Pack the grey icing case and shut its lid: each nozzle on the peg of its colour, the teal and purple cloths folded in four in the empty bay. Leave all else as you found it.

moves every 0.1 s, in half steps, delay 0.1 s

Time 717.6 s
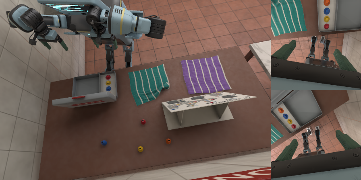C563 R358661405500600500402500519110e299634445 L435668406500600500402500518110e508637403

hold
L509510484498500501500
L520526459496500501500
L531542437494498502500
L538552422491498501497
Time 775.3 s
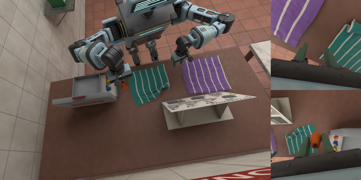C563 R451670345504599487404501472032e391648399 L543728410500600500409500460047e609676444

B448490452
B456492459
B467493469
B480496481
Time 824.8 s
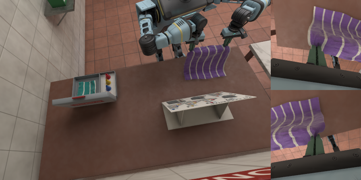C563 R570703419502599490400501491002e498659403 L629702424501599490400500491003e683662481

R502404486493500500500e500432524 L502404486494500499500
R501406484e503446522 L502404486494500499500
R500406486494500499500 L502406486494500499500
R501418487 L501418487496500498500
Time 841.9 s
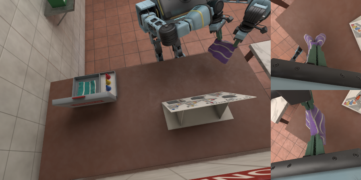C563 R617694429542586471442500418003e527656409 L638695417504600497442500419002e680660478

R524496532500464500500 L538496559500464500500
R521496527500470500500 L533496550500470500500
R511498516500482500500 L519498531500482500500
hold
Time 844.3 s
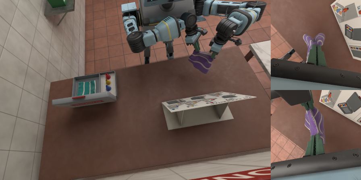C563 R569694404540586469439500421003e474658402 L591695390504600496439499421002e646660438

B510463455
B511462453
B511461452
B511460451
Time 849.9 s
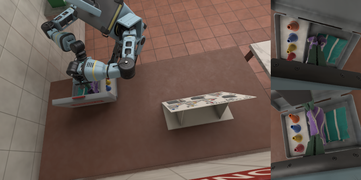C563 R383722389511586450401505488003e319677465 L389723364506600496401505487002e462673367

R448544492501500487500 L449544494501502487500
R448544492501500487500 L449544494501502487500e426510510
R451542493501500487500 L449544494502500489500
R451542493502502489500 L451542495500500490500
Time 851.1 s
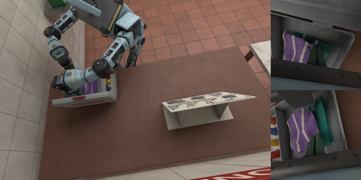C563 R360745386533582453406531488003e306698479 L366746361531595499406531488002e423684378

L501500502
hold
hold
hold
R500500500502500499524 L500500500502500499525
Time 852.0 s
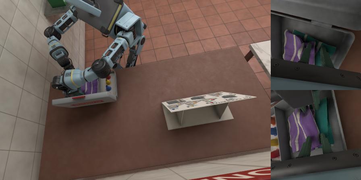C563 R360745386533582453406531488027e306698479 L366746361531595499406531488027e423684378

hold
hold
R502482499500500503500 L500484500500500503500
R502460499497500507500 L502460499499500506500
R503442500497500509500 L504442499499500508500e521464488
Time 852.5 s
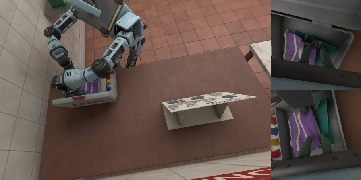C563 R360741386531582452405529488027e306695478 L366742361529596498405529488027e425682377

R502440503500500510500 L503438500500500510500e526460489
R502436503500500510500 L506436501498502511500
R501438509500500507500 L508436501497504509497
R497428524499500506500 L518426505492510510500
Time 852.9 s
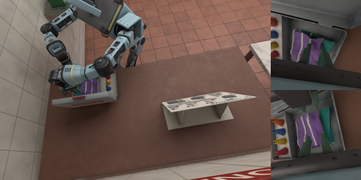C563 R361727387525584452403522488027e306686477 L367728362522597496403521489025e431674375

R494420541500500503510 L530414508488520511495
R493414553 L540406511485528510500e564446487
R492412559500500500517 L544406514485530510493e569446491
R490412558 L545406515485530513500e571450494
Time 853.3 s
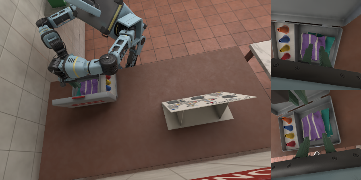C563 R359709397524584451403521488048e301676484 L375709364512598483401513506013e444663372

R491412557501500502511 L545406512486530515495
R491414557e485450537 L545408512488532514500e540478499
R493414556502500499507e487450538 L542406512488532514495e568468504
R492422552 L538418510489528512500
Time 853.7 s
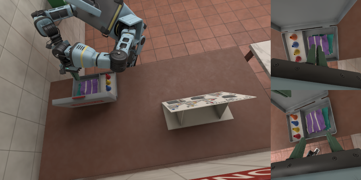C563 R358690410524584451403521488066e298666492 L384689367496596472404504528000e459656371

R494434543 L534428510491522511500
R497460527 L522458507495514506500
R499484508 L507484500498506504500
L499500498500502500500
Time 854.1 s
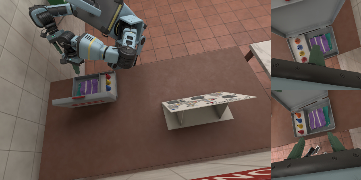C563 R357681416524584451403521488066e297661496 L389679368486594468408500539000e467653372

hold
L500500500
L504496478
L506490445
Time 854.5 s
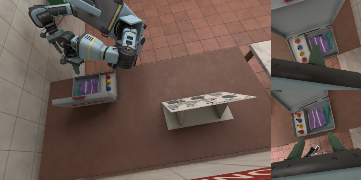C563 R357681416524584452403521488066e297661496 L389678367487594468408500539000e467653372

L508486417
L509484401
L509482394e500500500
L509482394e494496502
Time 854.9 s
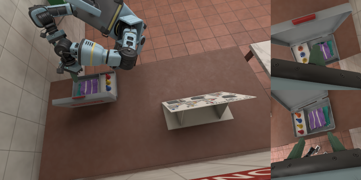C563 R357681416524584452403521488066e297661496 L391675347487594469408500539000e468654372

L509482394498502501500e483498500
L509484394e474494501
L507500402
L507524415
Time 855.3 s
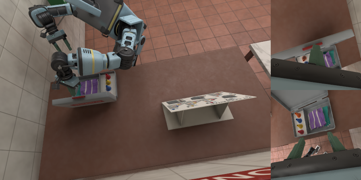C563 R357681416524584452403521488066e297661496 L393673325486594469408499540000e463654372

L505554438
L503576462
L501578487
L499566508
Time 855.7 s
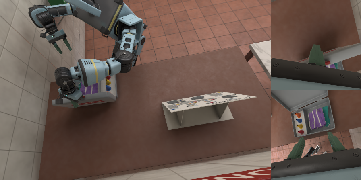C563 R357681416524584452403521488066e297662496 L394687316486594469408500540000e464661370

L496538529500500500500
L494508548
L493488556e518486505
L494484558e515488504
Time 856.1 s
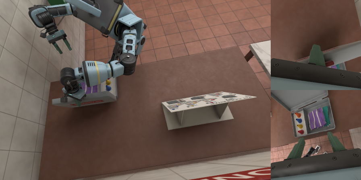C563 R357681416524584452403521488066e297661496 L393690324486594468408500540000e468662369

L494488558e512490504
L494490558
L493490561
L493492563
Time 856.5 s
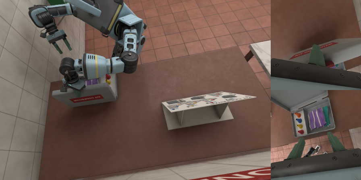C563 R357681416524584452403521488066e297661496 L392688337486594468408500540000e470660370

L494496565
L492500566
L492506569
L493512573
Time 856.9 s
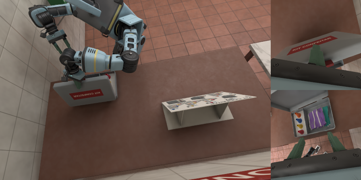C563 R357681416524584452403521488066e297661496 L390688351486594468408500540000e470660370

L492520576
L492528579e491494501
L490536580
L490544580
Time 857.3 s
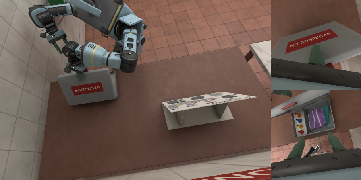C563 R357681416524584452403521488066e297661496 L388693368486594468408500540000e469659370

L492556576
L493564573
L492572566
L493576561e472520495
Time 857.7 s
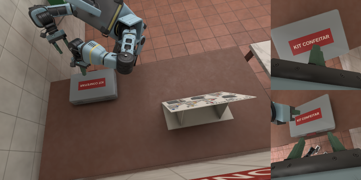C563 R357681416524584452403521488066e297661496 L386707384487594468408500540000e463663369

L495578549
L496574539
L496566529
L498558521
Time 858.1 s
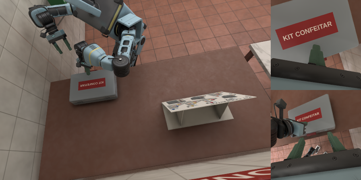C563 R357681416524584452403521488066e297662496 L385722393487594468408500539000e457669368

L500548514
L500540507501500502500
L499536506e496512498
Re500496503 L498540504
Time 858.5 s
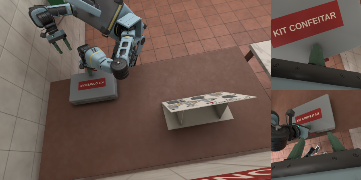C563 R357681416524584451403521488066e297662496 L385730395485593468408499539000e455673368

L500540503e494518499
L500532503
hold
hold
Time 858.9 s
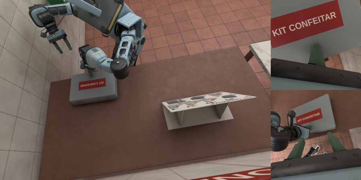C563 R357681416524584452403521488066e297661496 L385731395485593467408499539000e455673368

L498514501
L498494501
L498474501
L500456500500502500512
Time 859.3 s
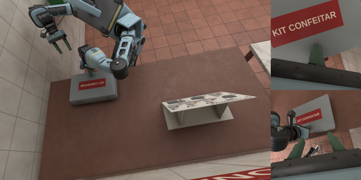C563 R357681416524584452403521489066e297661496 L385729395486594468408500540000e455672368

L503450500
L500450500500500500534
L499448498
L499446498502500499531e505466507
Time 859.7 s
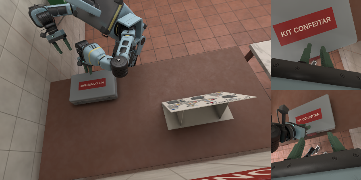C563 R357681416524584452403521488066e297661496 L385718395486594468408500540035e456667369

L500446500
L500448500500500500528
L500452500
L500458500
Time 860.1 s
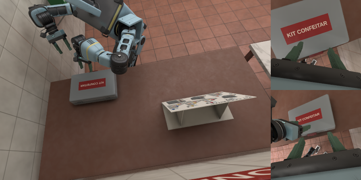C563 R357681416524584452403521488066e297661496 L385707395486594469408500540077e457661370

L500476500
L500490500
hold
hold
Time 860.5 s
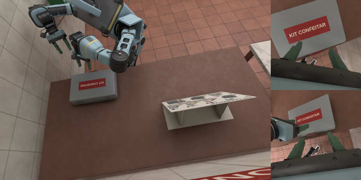C563 R357681416524584452403521488066e297661496 L385703395486594469408500540077e457659371

hold
hold
hold
hold
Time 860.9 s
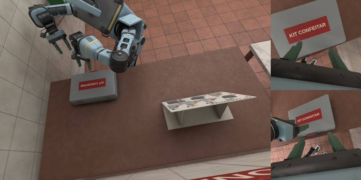C563 R357681416524584452403521488066e297661496 L385703395486594469408500540077e457659371

hold
hold
hold
hold
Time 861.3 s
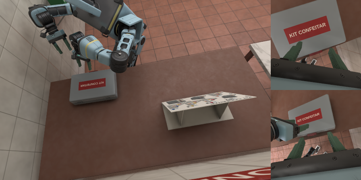C563 R357681416524584452403521488066e297661496 L385703395486594469408500540077e457659371

done
